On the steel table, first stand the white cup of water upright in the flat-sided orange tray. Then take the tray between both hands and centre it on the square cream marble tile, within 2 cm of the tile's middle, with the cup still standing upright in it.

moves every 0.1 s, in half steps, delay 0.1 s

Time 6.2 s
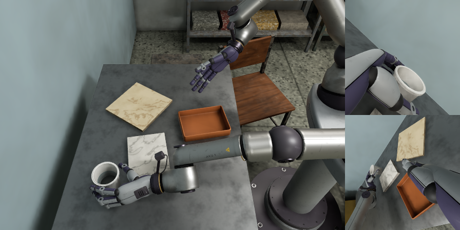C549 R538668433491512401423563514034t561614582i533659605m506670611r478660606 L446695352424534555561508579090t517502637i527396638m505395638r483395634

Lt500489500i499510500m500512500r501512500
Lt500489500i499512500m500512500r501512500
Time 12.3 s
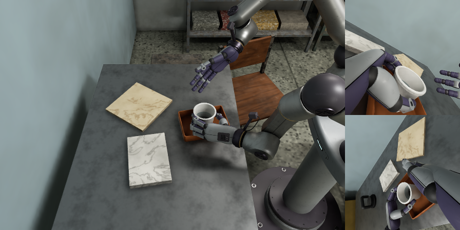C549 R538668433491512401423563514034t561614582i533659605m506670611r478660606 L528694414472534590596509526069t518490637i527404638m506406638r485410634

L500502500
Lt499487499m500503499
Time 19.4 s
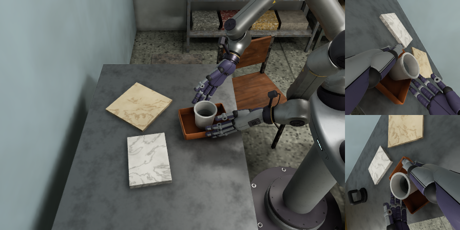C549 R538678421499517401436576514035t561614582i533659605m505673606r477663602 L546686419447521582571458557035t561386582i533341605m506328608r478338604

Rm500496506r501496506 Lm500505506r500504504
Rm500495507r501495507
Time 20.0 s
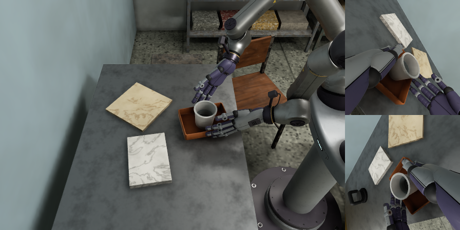C549 R538677421499517402436576514035t561614582i533659605m505672608r478662603 L546686418447522582571458557034t561386582i533341605m506329609r478339605

Rr501493509 Lm500506507
R504494491m500491509r501493508 L498490510m500508509
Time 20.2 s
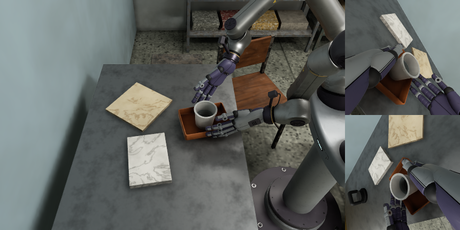C549 R538677421499517402436575514034t561614582i533659605m506671609r478661605 L546686418446522582570458557035t561386582i533341605m506329609r478339605

R504488491m500492509 L498484510r501506507
R499476493494498499500m500492509 L492472512502508501500r501506507
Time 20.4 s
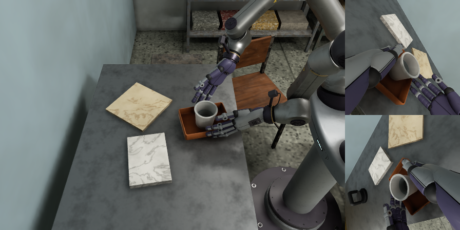C549 R538676421498518402436575515033t561614582i533659605m505670611r478660606 L546685418446522581570458558035t561386582i533341605m506329608r478339604

R488466497492500498500 L482462516502510501500m500508510
R471468504489502499500 L461462522501514503500r501506508
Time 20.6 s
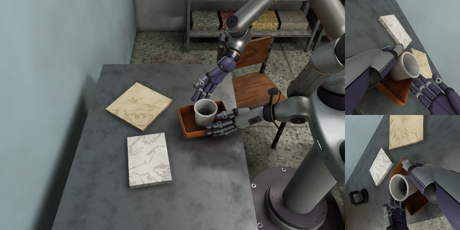C549 R536673422497518402436575516033t561614582i533659605m506670611r478660606 L544681419447523582571458557035t561386582i533341605m506329609r478339605

R453478511487506499500m500493508 L441474528499518502500m500509511r501505506
R436488514490512498500 L423484533499522502500
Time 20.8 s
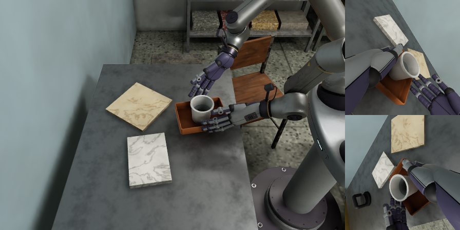C549 R533671424495517402436575516033t561614582i533659605m506670611r478660606 L541680420449523583572458556035t561386582i533341605m506328609r478339605

R426492516490514498500 L416490534501524503500m500508509r501505506
R422498516492514498500 L412494532504526502500r501505507
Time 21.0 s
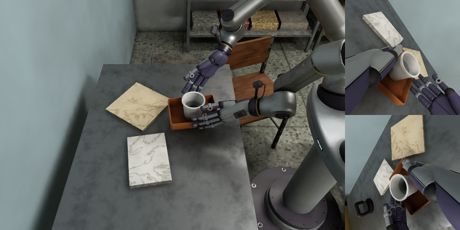C549 R522670427487516402438576521034t561614582i533659605m505671610r478660606 L530679424456524586576459550035t561386582i533341605m506328609r478339605

R422498516491514500500 L412496532504526502500
R422498516491516500500m500492509 L413496530503524504500m500510511
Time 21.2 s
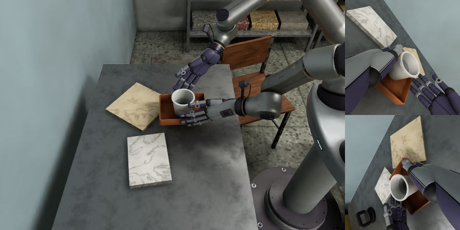C549 R516670430482516403439575524034t561614582i533659605m506671610r478660606 L523678426461524589579458545035t561386582i533341605m506328608r478338605

R422498516491516500500 L414496533501524503500m500511512r501508509
R423498513491514500500 L417496532502524501500m500511512
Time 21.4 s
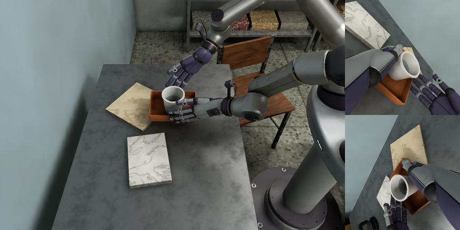C549 R505670434473516405441575529034t561614582i533659605m505670610r478661606 L512678429469524592582459539034t561386582i533341605m505329609r478339606

R429498511491512500500 L422498530504522502500m500511512
R437498508491510500500 L432498528504520502500m500511512r501506506
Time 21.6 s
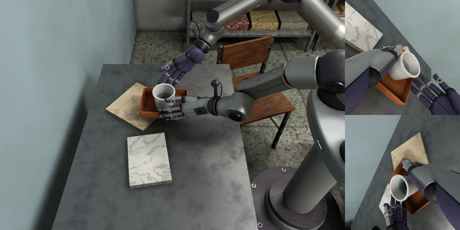C549 R497670436468516407442575533034t561614582i533659605m505670610r478661605 L503678431475524594585458534034t561386582i533341605m505330610r478340607

R445500505491510500500m500491509 L442496526504518502500r501504504
R450500503491508500500 L449496525504518502500m500511511
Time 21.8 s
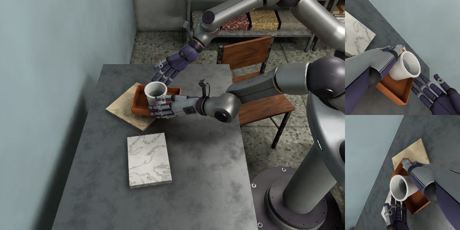C549 R492670438465516408444575535034t561614582i533659605m505670610r478661606 L498678432478524595586458530034t561386582i533341605m505330611r478341607

R453498500491506500500 L455498525504516502500
R458498500491506500500 L460500523504514502500m500511511
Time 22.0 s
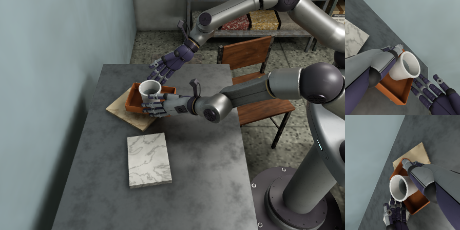C549 R487670440461516409445575537033t561614582i533659605m506670611r478660606 L493678434482524595587458527034t561386582i533341605m505330610r478341607

R462502500491506500500m500491510 L465500523504514502500r500503504
R463506498493504501500 L466506522504514502500m500511512
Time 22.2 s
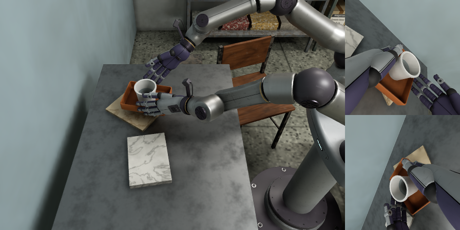C549 R483670441458516411447576539033t561614582i533659605m505670611r478660606 L488678435485524596588459524034t561386582i533341605m505330610r478341607

R463512498492504503500 L468512522504514502500m500512512r500503503
R471520495492502503500m500492509 L478520518504512502500r500503503
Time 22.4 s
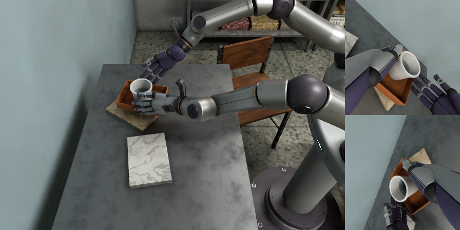C549 R479671443455516412448575540033t561614582i533659605m506669611r478660606 L484680436488525596588459522034t561386582i533341605m506330610r478340607

R476528495493502501500r501495506 L485528517504512502500m500511512
R486526491 L495526515m500512512
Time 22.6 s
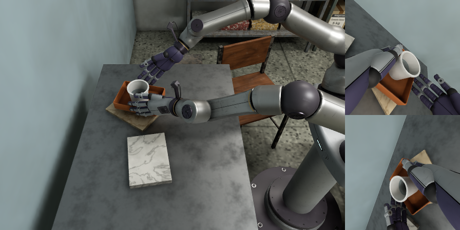C549 R475674444453516413449575541033t561614582i533659605m505669612r478660606 L481683437490525596589459520034t561386582i533341605m506330611r478341607

R494522489r501496506 L502520514r500502502
R496512489m500493508 L507510514m500512512
